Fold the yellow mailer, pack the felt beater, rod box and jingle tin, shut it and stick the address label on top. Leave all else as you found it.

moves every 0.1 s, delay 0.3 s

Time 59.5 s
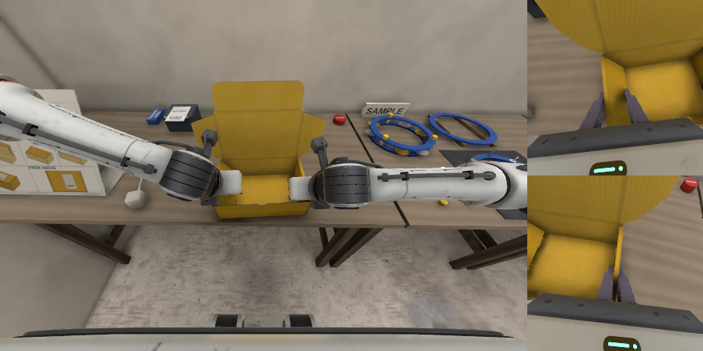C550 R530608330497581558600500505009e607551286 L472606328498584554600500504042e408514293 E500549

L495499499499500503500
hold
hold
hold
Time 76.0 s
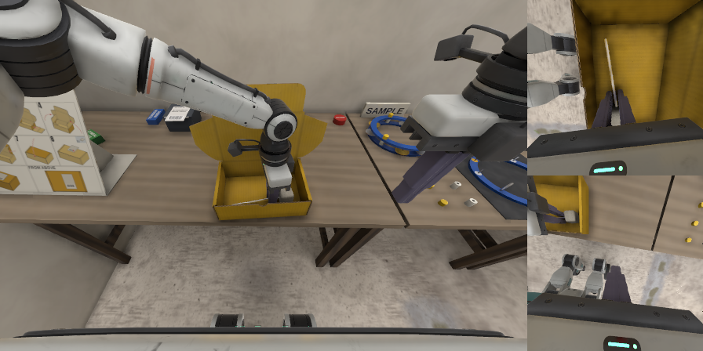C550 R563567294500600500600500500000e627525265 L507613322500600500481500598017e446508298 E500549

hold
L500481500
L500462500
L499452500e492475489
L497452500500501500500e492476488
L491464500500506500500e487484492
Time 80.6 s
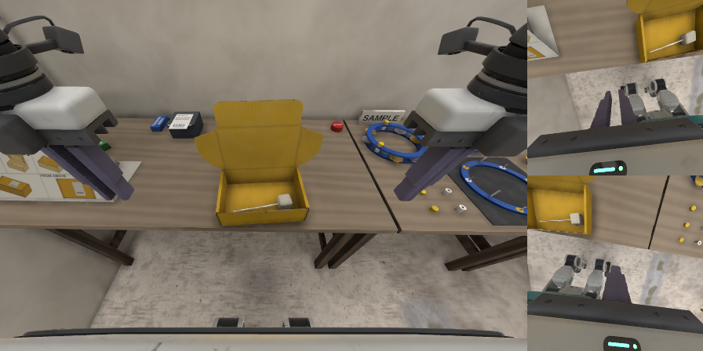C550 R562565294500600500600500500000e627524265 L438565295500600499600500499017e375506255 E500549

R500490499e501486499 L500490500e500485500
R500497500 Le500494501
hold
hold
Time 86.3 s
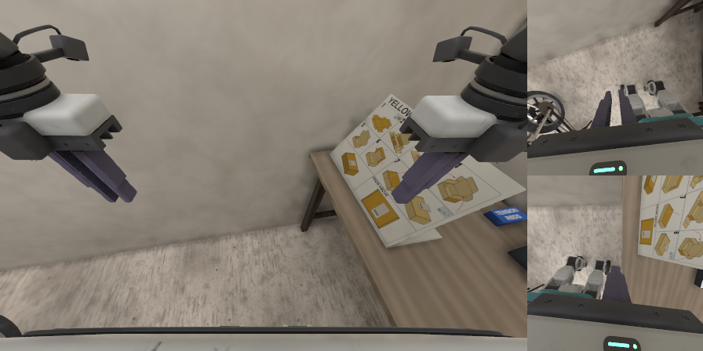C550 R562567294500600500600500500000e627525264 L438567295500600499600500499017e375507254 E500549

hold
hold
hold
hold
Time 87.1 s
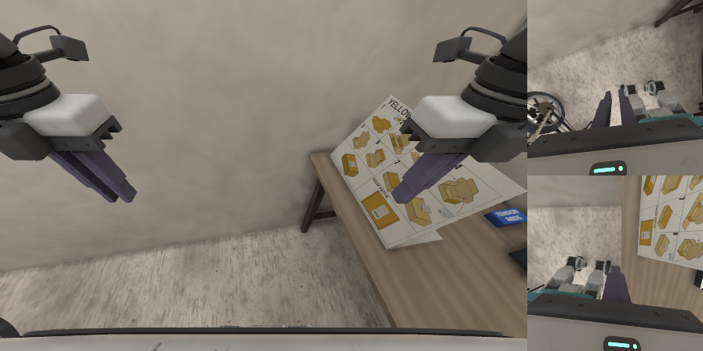C550 R563565294501600500600499497000e626523265 L437567295500600499600500499017e375507255 E500549

R552498510504512496540e516507470
R553500511504512495530e514512474
R552500511504512495500e511510476
R552500511504512495500e509506476
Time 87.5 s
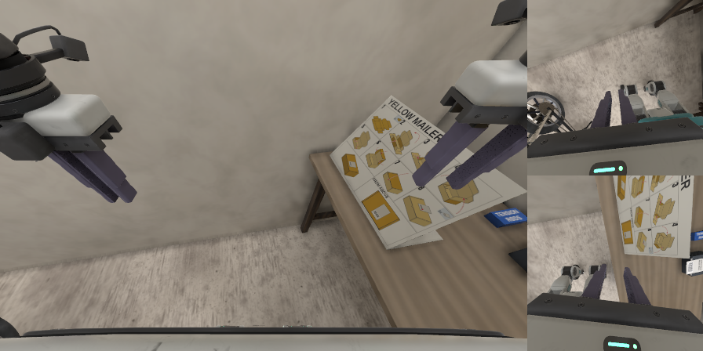C550 R579558298508600504598493479062e631519255 L437567295500600499600500499017e375507255 E500549

R553501510504512494500e508504476
R553500510505512494500e506506480
R553500511505512494500e505508484
R553500511504512495500e504508487
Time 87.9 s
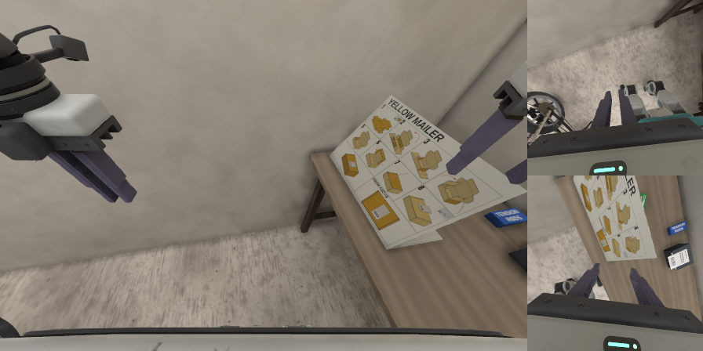C550 R603559302516598507591488461071e635522244 L438567295500600499600500499017e375507255 E500549

R553500511504511495500e503507490
R553500511505511494500
R553500511505512494500
R553499511505512494500
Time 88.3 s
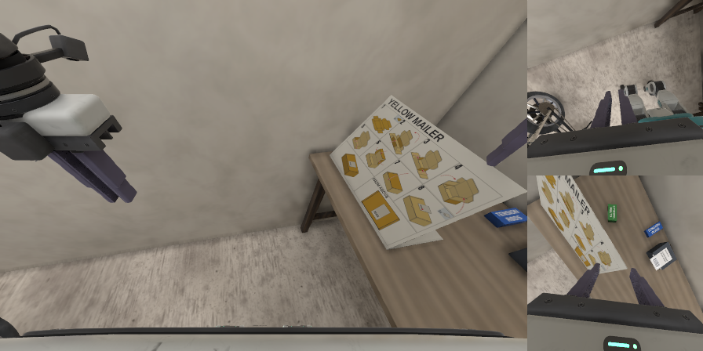C550 R626559307524597510582486445071e637526238 L438567295500600500600500499017e375507255 E500549

R553499511504512494500
R553500511504512494500
R552499511505512494500
R552499511505512494500
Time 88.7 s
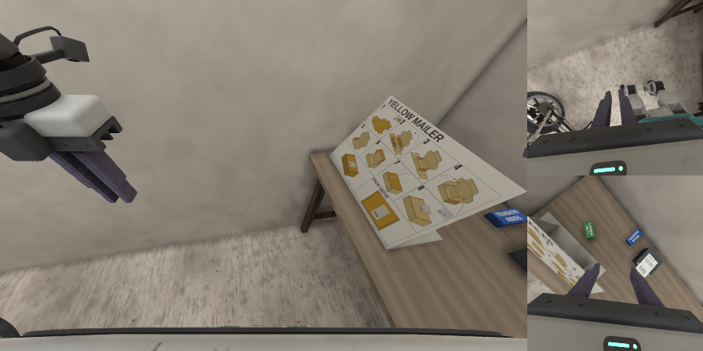C550 R649559311533594510569484430071e637528237 L438567295500600499600500499017e375507255 E500549

R553499511505512494500
R553499511505512494500e497492511
R553500511505511494500
R552502511505512494500
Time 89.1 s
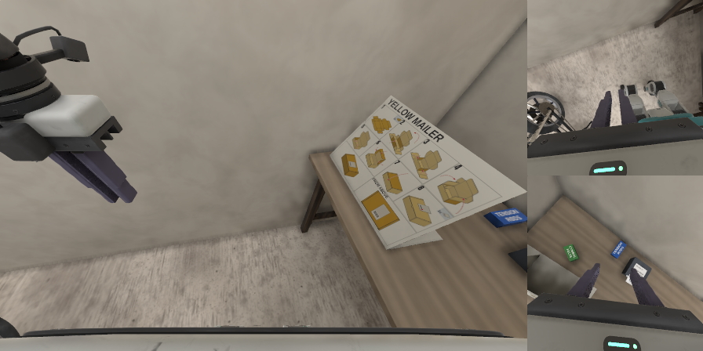C550 R669559314540591509556484419071e637527239 L438567295500600500600500499017e375507255 E500549

R548511510505512494500
R541522509505512493500
R528535507505510494500
R515545505505506496500
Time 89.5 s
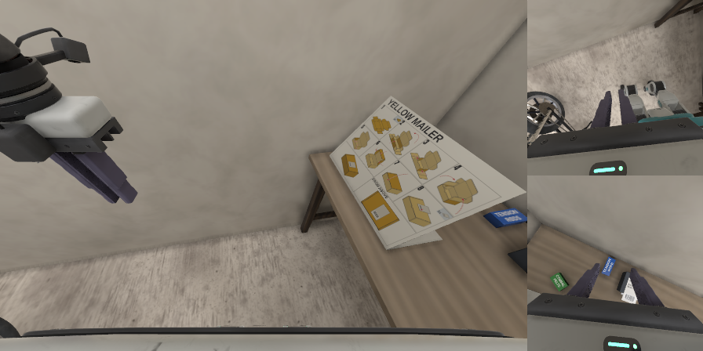C550 R692560318548588507538486409071e635524245 L438567295500600500600500499017e375507255 E500549

R506550503505505497500
R501551502505505497500
R499552501504504497500
R500552500504504498500e500509499
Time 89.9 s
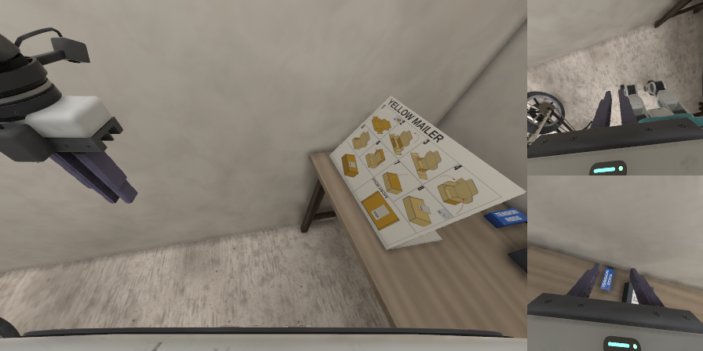C550 R703580320555583506524491403071e635529248 L438567295500600500600500499017e375507255 E500549

R500551500504504498500e499507503
R499549501504504498500
R499547500504504498500
R500540500503504499500
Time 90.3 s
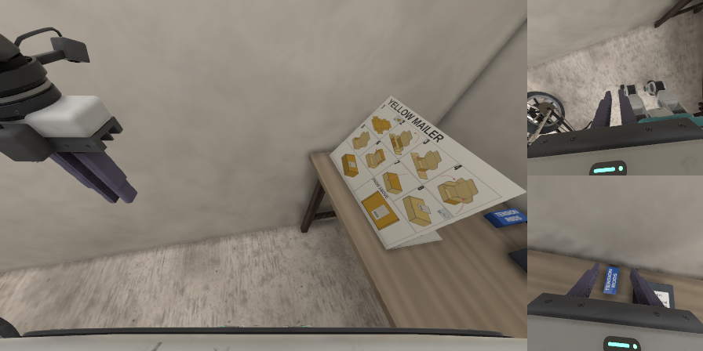C550 R703602320559580507517496401071e635534248 L438567295500600500600500499017e375507255 E500549

R500524500502502500500
hold
hold
R499499500500500500500
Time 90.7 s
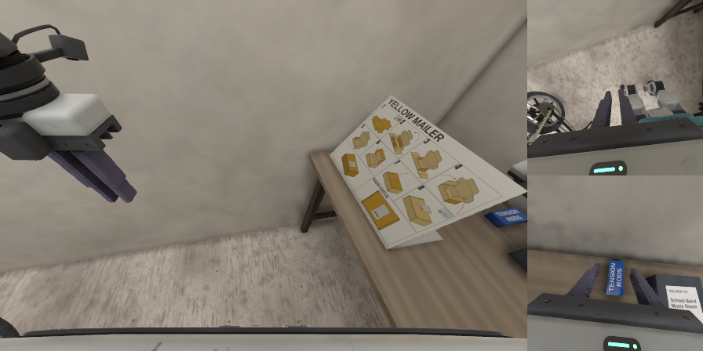C550 R703619320561579507511500401071e634538251 L438567295500600500600500499017e375507255 E500549

hold
hold
R501512497500497500500
R502525494500494500500
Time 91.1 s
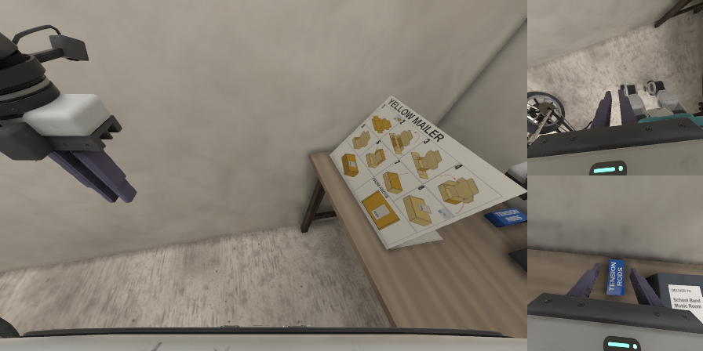C550 R703619320561579507511500401071e634538251 L438567295500600499600500499017e375507255 E500549

R502530495
R500527498500498500496
R499518501
R500509500
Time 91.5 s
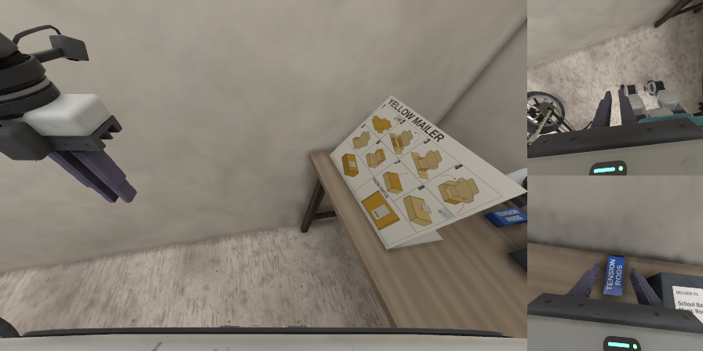C550 R703627319561579510516500401071e634540251 L438567295500600500600500499017e375507255 E500549

R500503500500500500496
hold
R500500500500500500496
hold
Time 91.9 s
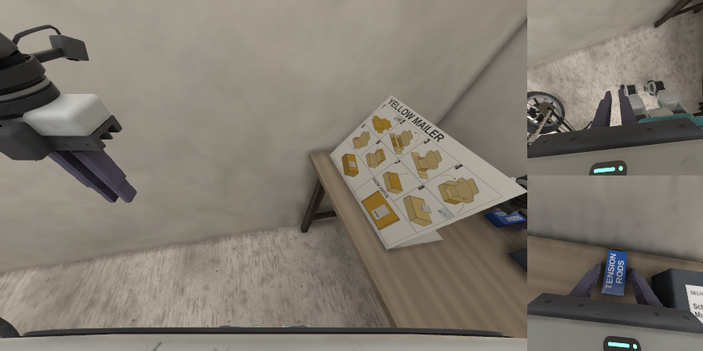C550 R703633319561579510517500401063e633542253 L438567295500600499600500499017e375507255 E500549

R500500500500500500496
hold
R500500500500500500496
hold
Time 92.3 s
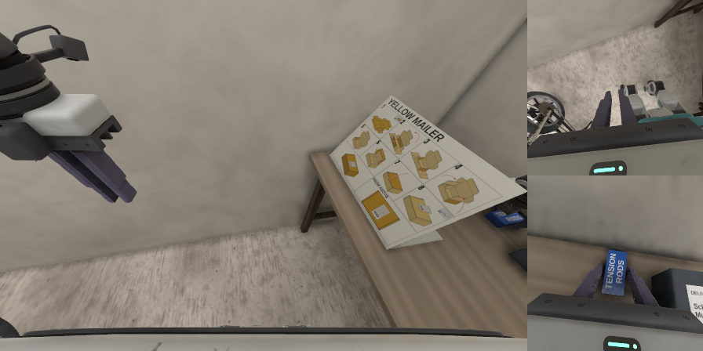C550 R703633319561579511517500401055e633542253 L438567295500600499600500499017e375507255 E500549

R500500500500500500496
hold
R500500500500500500496
hold
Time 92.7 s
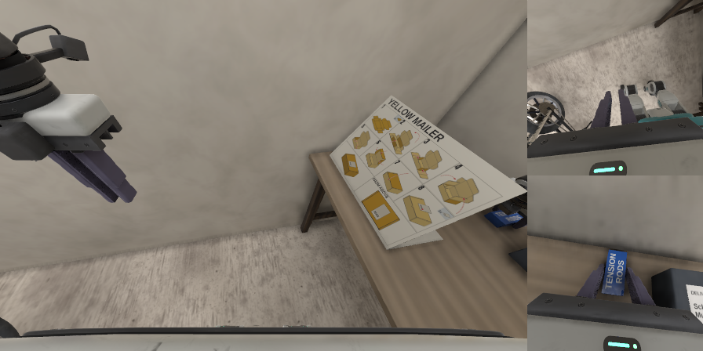C550 R703633319561579511517500401047e633542253 L438567295500600499600500499017e375507255 E500549

R500500500500500500496
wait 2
R500483500
R500464500
R500452500500498501500
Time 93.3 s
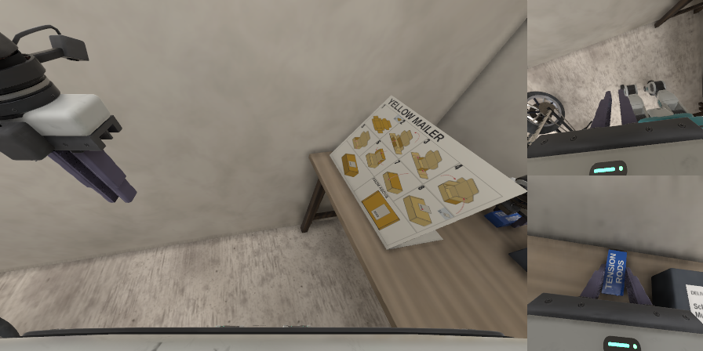C550 R703633319561579510517500401044e633542253 L438567295500600499600500499017e375507255 E500549

R500449500500495501500
R500448500500494501500
R500448500500493500500
R500448501499493500500
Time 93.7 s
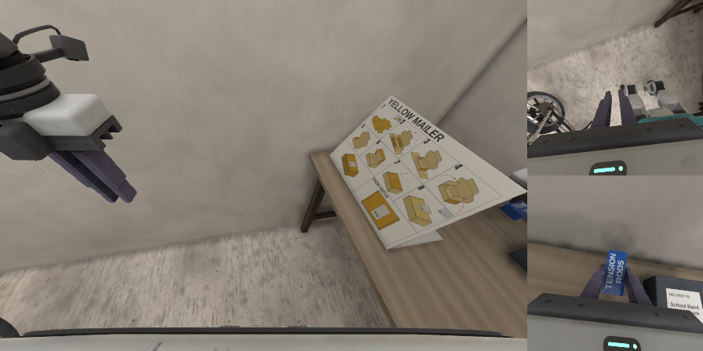C550 R703617319560579512520500402044e636538247 L438567295500600499600500499017e375507255 E500549

R500448500499494501500
R500448500500494501500
R500448500500494500500
R499448500500493500500
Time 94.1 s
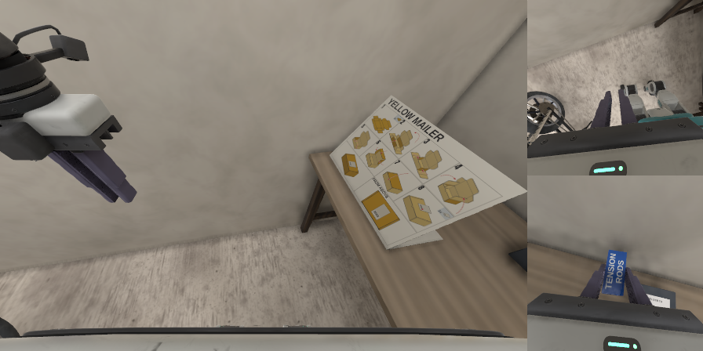C550 R703591319557580518531500405044e638535236 L438567295500600499600500499017e375507255 E500549

R494450501500493500500
R481456501500492500500
R468465501499491500500
R458479499499492500500
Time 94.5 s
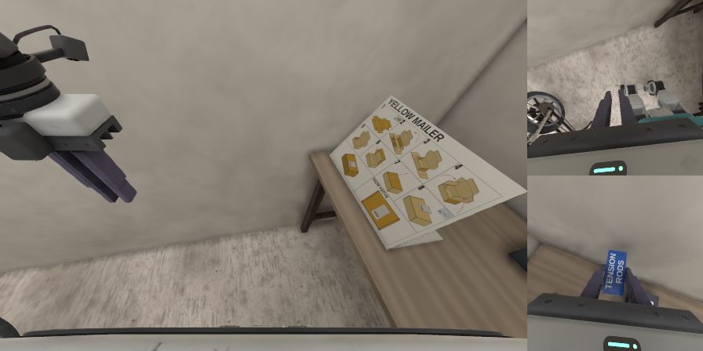C550 R702569318554581524541500409044e638533235 L438567295500600499600500499017e375507255 E500549

R451491499500493500500
R448499499501493500500
R446501499500493501500
R446502500500494501500
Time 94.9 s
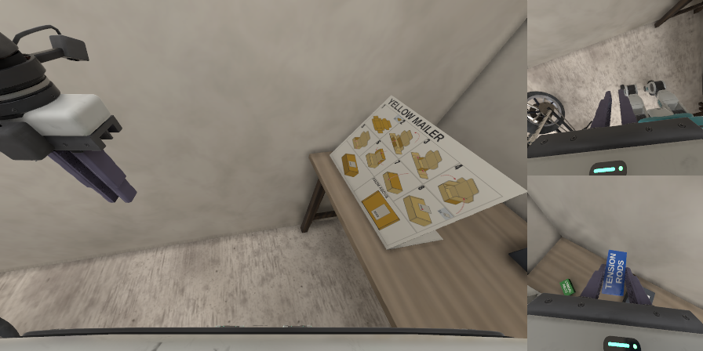C550 R684558318551581530552499414044e639533230 L438567295500600499600500499017e375507255 E500549

R446502500500494500500
R446502500500493500500
R446502499500493501500
R446502499500493501500
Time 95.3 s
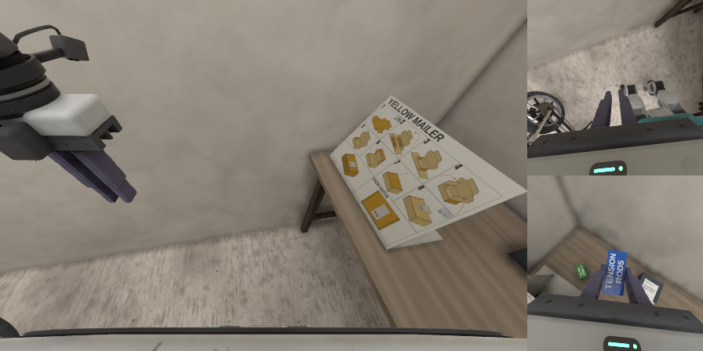C550 R661558318548580536560500420044e639535226 L438567295500600499600500499017e375507255 E500549

R446501500500493501500
R445501500500493501500
R446502499500494500500
R446502499500493500500e498487518 Le500501500
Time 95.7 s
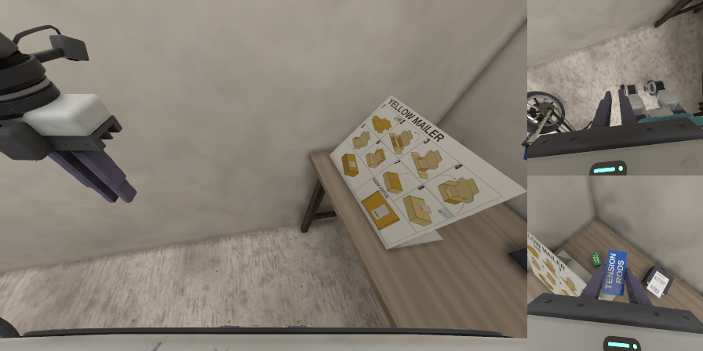C550 R641558318545580541567500426044e639534227 L438567295500600499600500499017e375507255 E500549

R446502500500493501500
R441500499500492501500
R443500498500493500500
R446502499500493500500
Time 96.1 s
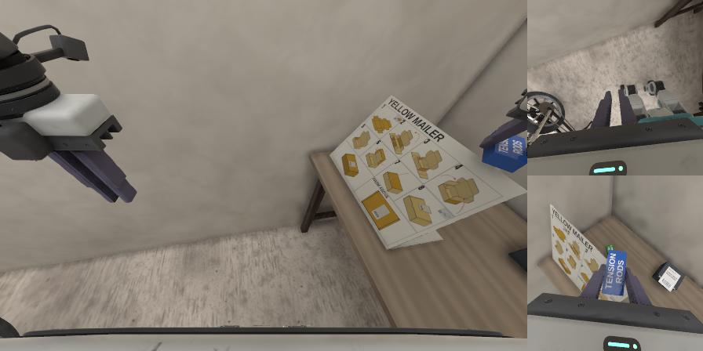C550 R615558318540579546575500434044e638529236 L437567295500600499600500499017e374507255 E500549

R447502500500493500500
R447503499500493501500e482476534
R450506499500493501500
R467517499500494500500
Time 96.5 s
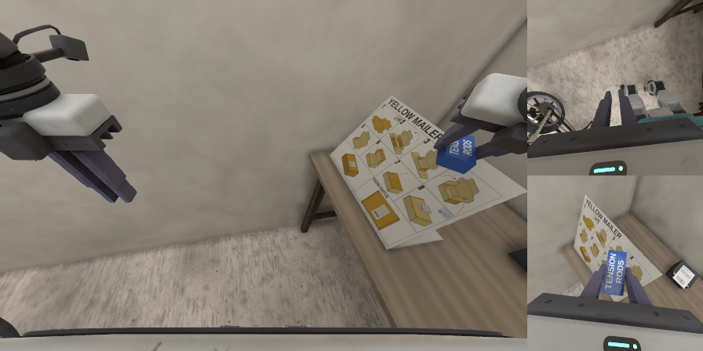C550 R591558317536579550582499442044e633520251 L438567295500600499600500499017e375507255 E500549

R486527500
R497520500500498501500
hold
R500500499500500500500
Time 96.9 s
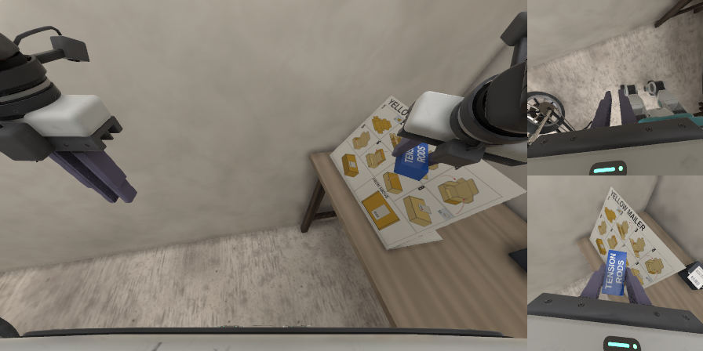C550 R577565317532579553586499449044e627516261 L438567295500600499600500499017e375507255 E500549

hold
hold
B499500499
B494500495
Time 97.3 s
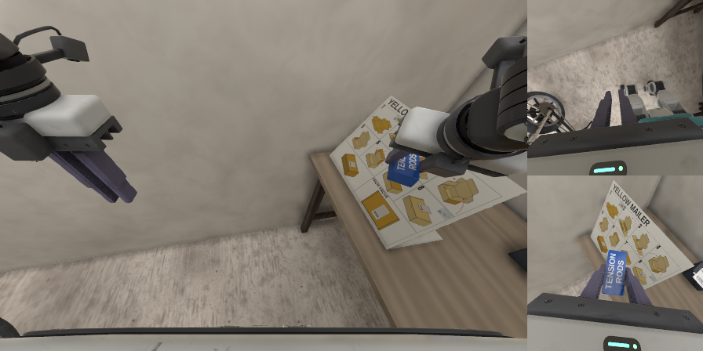C550 R577567317531579553586500450044e628517261 L438567295500600499600500499017e375507255 E500549

B484500486
B473501476
R501498497501500500500 L501499498 B462501466
B453501458
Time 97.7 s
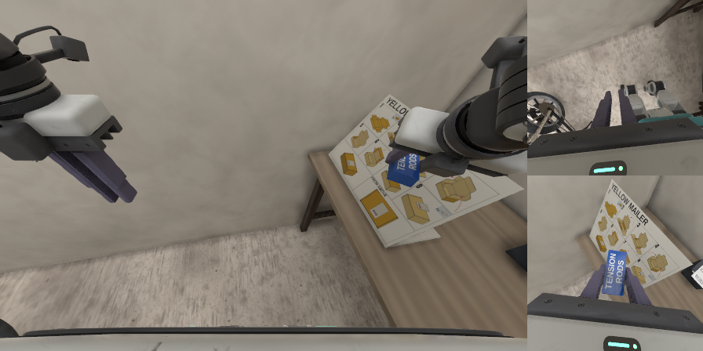C550 R577567317531579553586499450044e628517260 L438567295500600499600500499017e375507254 E500549

B446502452
B441503447
R500499499 B437504443
B435504441
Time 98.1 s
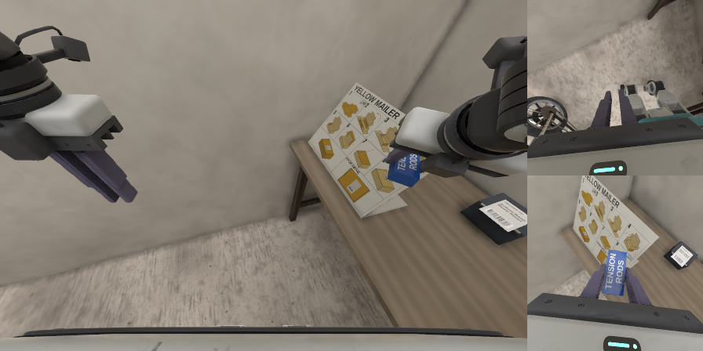C550 R577567317531579553586500450044e627517266 L438567295500600499600500499017e374507256 E500549

B435504441
L500500500 B437503443
B441503447
B447502453
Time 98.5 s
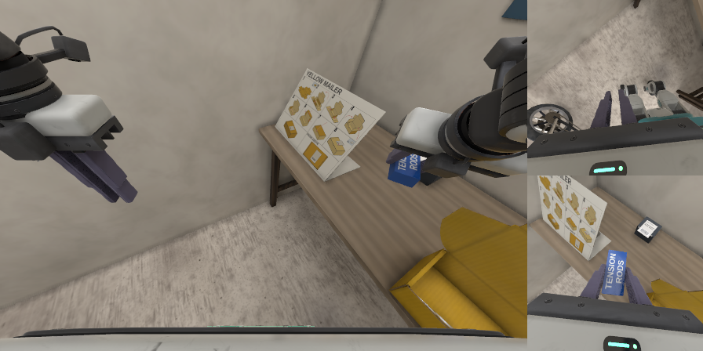C550 R577567317531579553586500450044e627518267 L438567295500600499600500499017e374507256 E500549

B455502459
B464501467
B474501476
R499500502 B485500486
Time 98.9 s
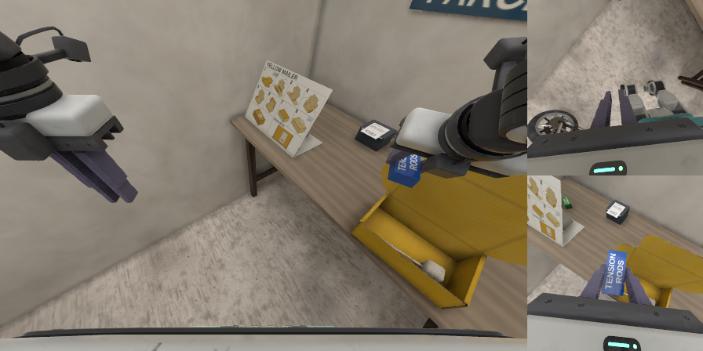C549 R577567317531579554586500450044e628518260 L438567295500600500600500499017e375507256 E500549

R498500502 L499501501 B495500494
L499501501 B503500492
B507500483
R501500500 B509500470
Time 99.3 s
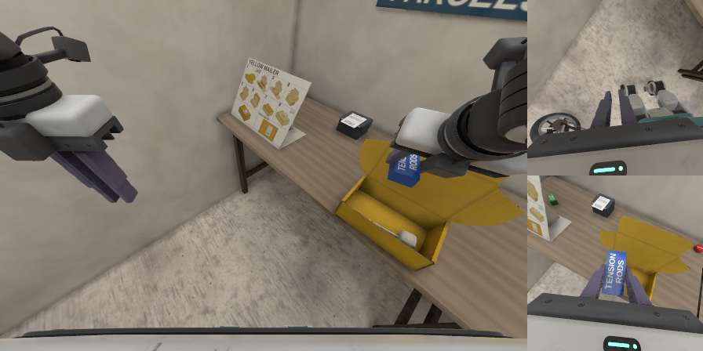C549 R577567317531579553586500450044e628517261 L438567295500600500600500499017e375507256 E500549

B512499459
B515499450
R501500500 L501500501 B518499442
B520499434
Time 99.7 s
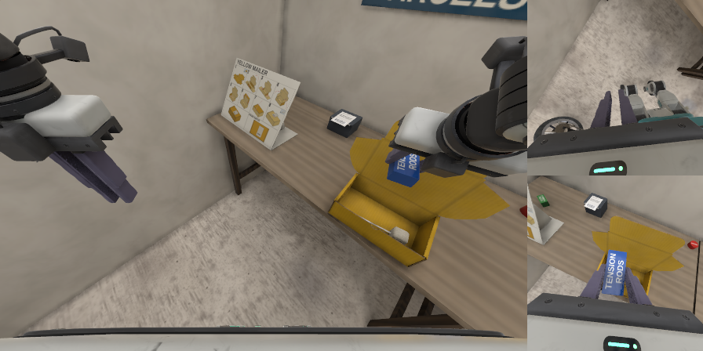C550 R577567317531579553586500450044e628517261 L438567295500600500600500499017e375507255 E500549

B522499429
B523498426
L500500501 B524498424
B524498423
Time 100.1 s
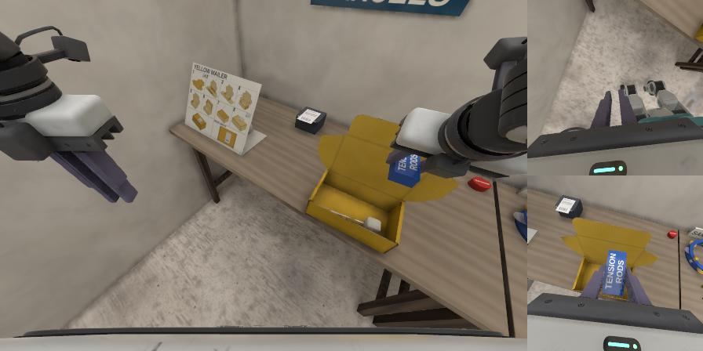C550 R577567317531579553586500450044e628518260 L438567295500600499600500499017e375507255 E500549

B523498424
B522499427
B521499433
B519499440
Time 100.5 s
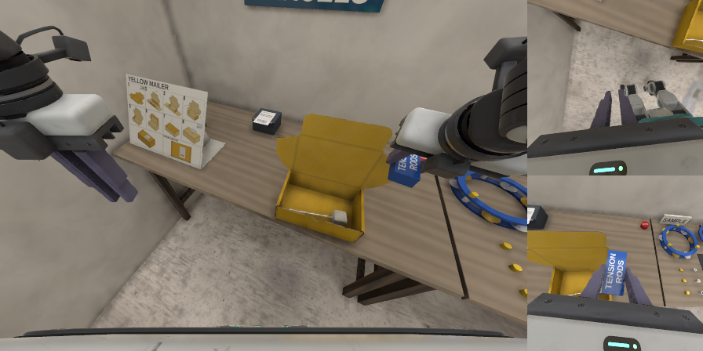C550 R577567317531579553586500450044e627518262 L438567295500600499600500499017e374507250 E500549

B516499447
B513499456
B511500466
R499499500 L499500499 B507500477
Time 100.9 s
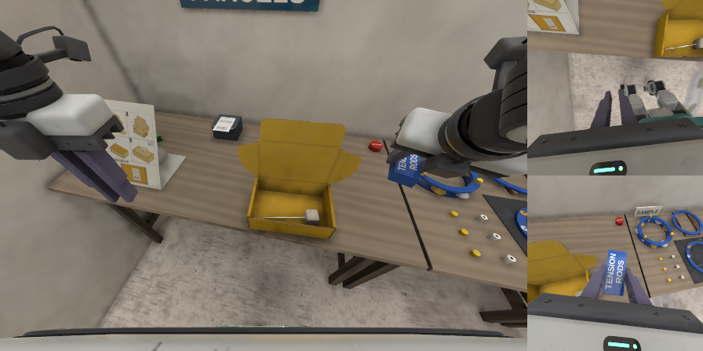C550 R577567317531579553586500450044e628518260 L438567295500600499600500499017e375507255 E500549

B503500489
R499499500 L499500498
hold
hold
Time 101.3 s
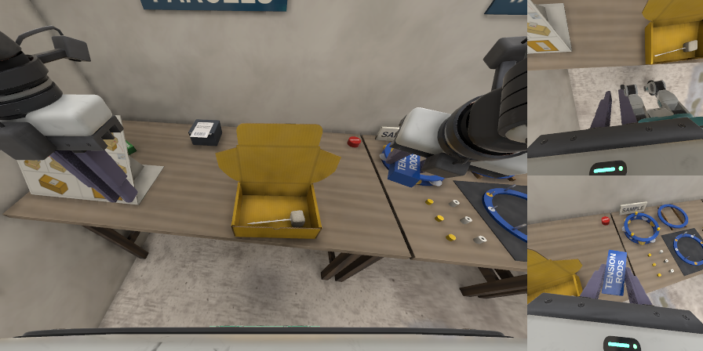C550 R577567317531579553586500450044e628517260 L438567295500600499600500499017e375507254 E500549

hold
hold
hold
B498500498
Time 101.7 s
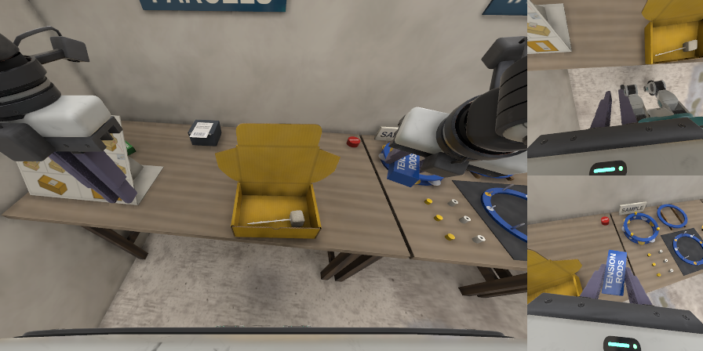C550 R577567317531579553586500450044e628517261 L438567295500600499600500499017e375507255 E500549

B494500493
B493500492
hold
hold
hold
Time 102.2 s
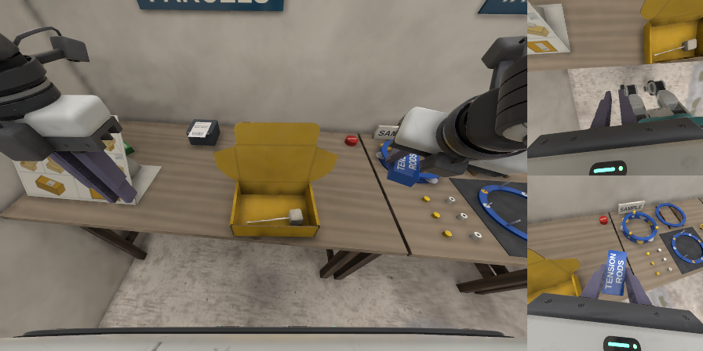C550 R577567317531579553586500450044e628517261 L438567295500600499600500499017e374507255 E500549

hold
hold
R500501500 L500501500
R500506500e500506500 L500506500e500506500
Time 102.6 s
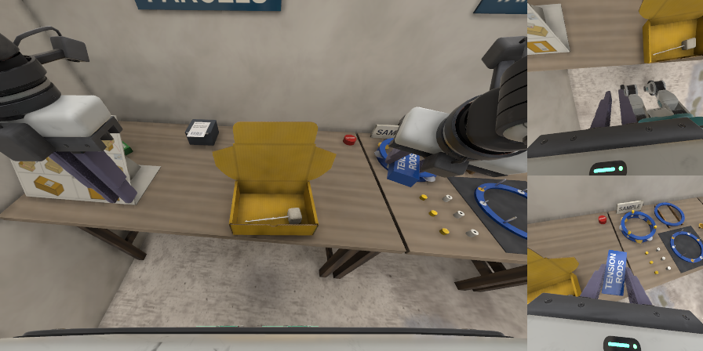C550 R577567317531579553586500450044e628517261 L438567295500600499600500499017e375507255 E500549

R500514500e500514500 L500515500e500515500
R500521500e500520500 L500522500e500521500
R500524500e500523501 L500525500e499523500
R500522500e500522501 L500523500e499521500
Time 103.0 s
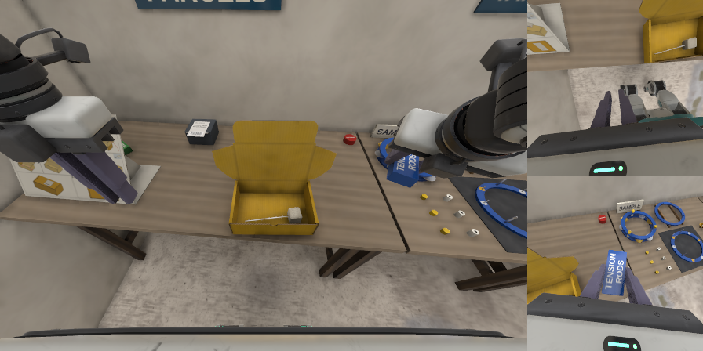C550 R577568317531579553586500450044e628518261 L438568295500600499600500499017e375508255 E500549

R500520500e500519500 L500520500e500519500
R500518500e500518500 L500518500e500519500
R499515500e500517500 L500515500e500518500
R499508499e499512499 L500509500e501513499
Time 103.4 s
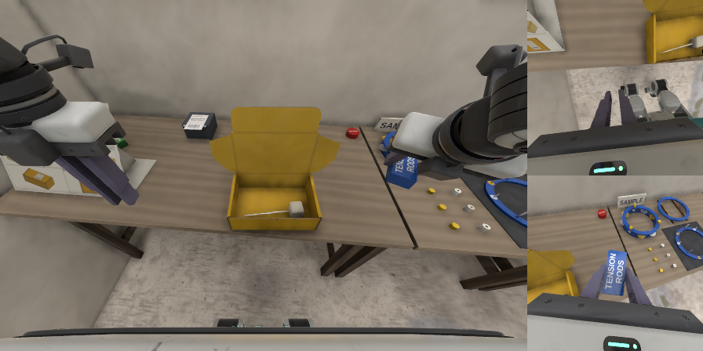C550 R577569317531579553586500450044e628518261 L438569295500600499600500499017e374508255 E500549

hold
hold
hold
R500501500
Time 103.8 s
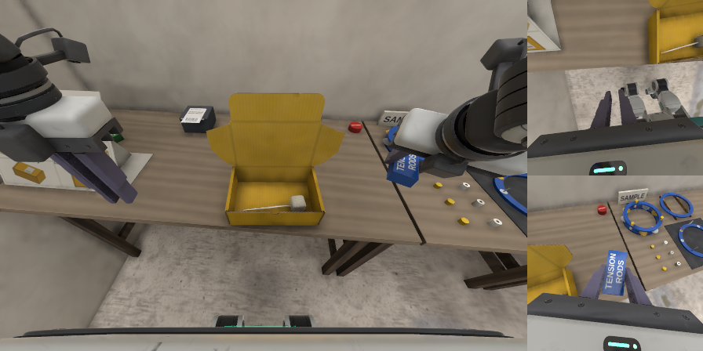C550 R576567317531579553586500450044e628517260 L438567295500600499600500499017e375507255 E500549

hold
R491510501500497500500
R479525503500492500500
R470535505500489500500
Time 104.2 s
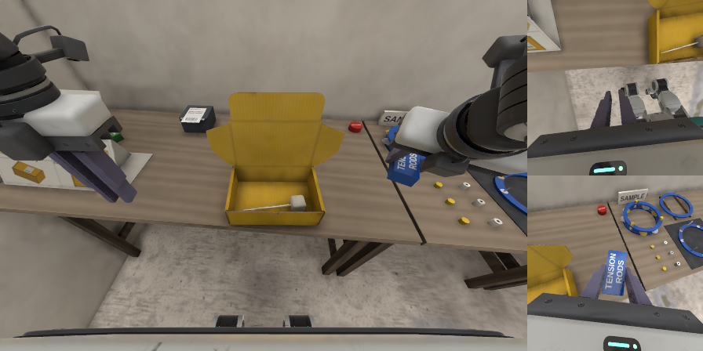C550 R577567317531579553586500450044e628517261 L438567295500600499600500499017e375507255 E500549

R466538505499488501500
R461536505499487501500
R456531506499487501500e475506532
R452522508500489500500e465502537
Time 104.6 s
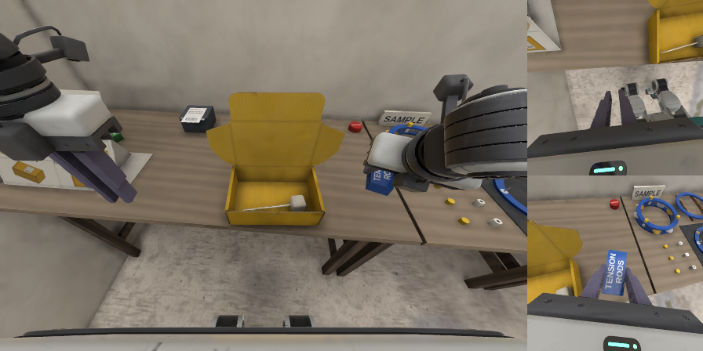C550 R565581319523579557593500462044e623521269 L438567295500600499600500499017e375507255 E500549

R449512509500492500500e458501538
R447505510500493501500e456499533
R447501510500493501500
R447499509501493500500
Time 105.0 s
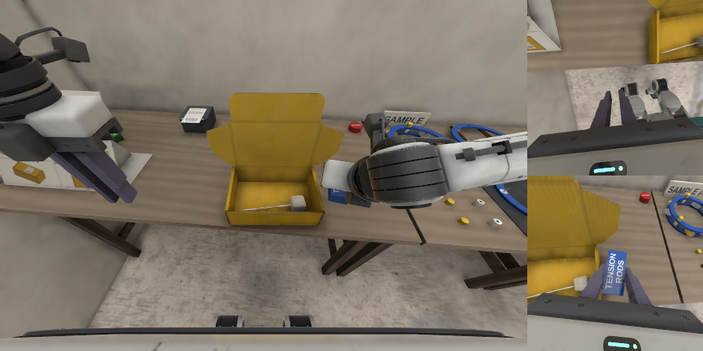C550 R544591323514579559597499478044e608523286 L438567295500600499600500499017e375507255 E500549

R447498510501493500500
R447498511501493501500e456498515
R447498510501493501500
R450498509501494500500
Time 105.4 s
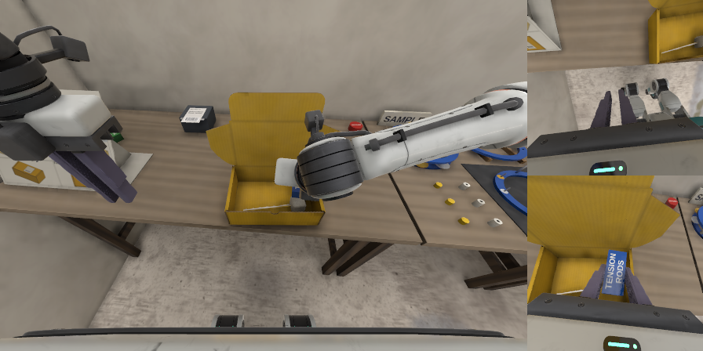C550 R524591326509579560599499486044e593523295 L438567295500600499600500499017e375507255 E500549

R454499509500495500500
R469499506500496501500
hold
R500499501
